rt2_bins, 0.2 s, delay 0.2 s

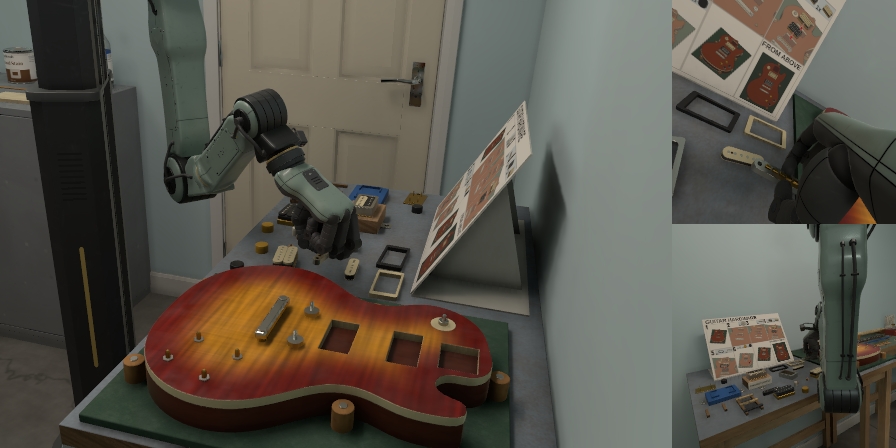R 305 -376 45, 0 -1 -100, 70 -71 1, 1, tips 23 41 128, 24 70 130, 8 54 76, -14 51 67. Base. Camera 83 -1264 498, 24 89 -39, 97 -24 5

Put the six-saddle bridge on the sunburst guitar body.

0 116 92 148 127 128 136 255 128 128 128 128 128 128 128 128 128 128 128 128 128 128 128
